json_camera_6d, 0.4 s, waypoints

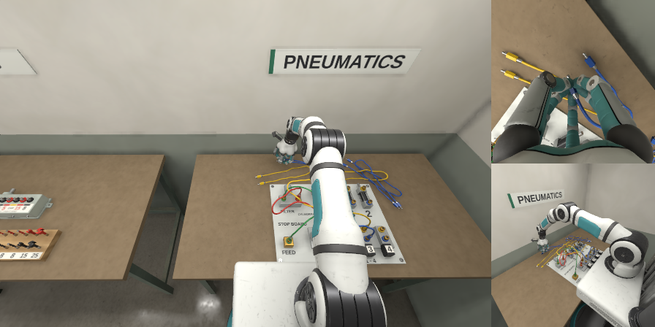R 202 -22 1135, -12 61 78, 97 23 -3, 12, tips 0 -11 143, 9 -2 146, 9 9 145, -11 14 145, -12 -4 146. Base. Camera 933, 0 -64 -77
{"arm": {"position": [0.202, -0.022, 1.135], "rotation": [0.196, -0.758, 0.623, 0.973, 0.228, -0.029], "gripper": 0.012, "thumb": [0.000, -0.011, 0.143], "index": [0.009, -0.002, 0.146], "middle": [0.009, 0.009, 0.145], "ring": [-0.011, 0.014, 0.145], "little": [-0.012, -0.004, 0.146]}, "base": [0.000, 0.000, 0.000]}

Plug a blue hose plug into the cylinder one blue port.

{"arm": {"position": [0.202, -0.022, 1.135], "rotation": [0.196, -0.757, 0.623, 0.973, 0.227, -0.030], "gripper": 0.009, "thumb": [0.000, 0.004, 0.133], "index": [-0.019, 0.006, 0.123], "middle": [-0.009, -0.012, 0.124], "ring": [0.006, -0.009, 0.126], "little": [0.018, 0.006, 0.122]}, "base": [0.000, 0.000, 0.000]}
